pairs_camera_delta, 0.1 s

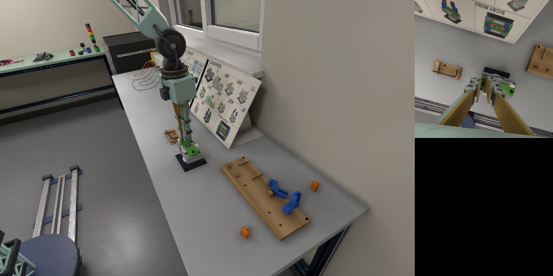R -88 -16 825, 8 81 58, 57 44 -69, 14. Base. Camera 557, -8 -81 -58

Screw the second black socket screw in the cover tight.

position x=-3 y=-2 z=+2 rotation rx=-1.2 ry=-17.1 rz=-12.2 | base forward=+0 left=+0 turn_left=+0.0
